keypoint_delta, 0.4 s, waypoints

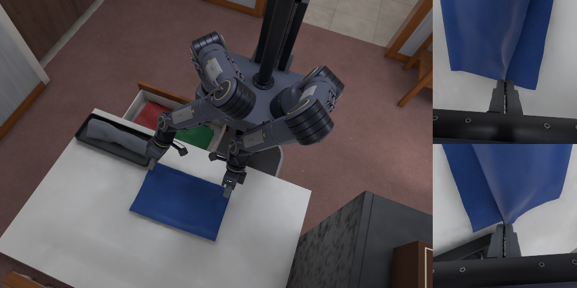R -197 1091 481, -37 86 -36, -33 -48 -81, 2. L 89 1093 376, -17 88 -45, 33 48 81, 2. Base. Camera 1940, 4 88 47, 100 -5 0

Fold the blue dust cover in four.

R513526535496493486499496494 L514525536492491485495493493 B500500500
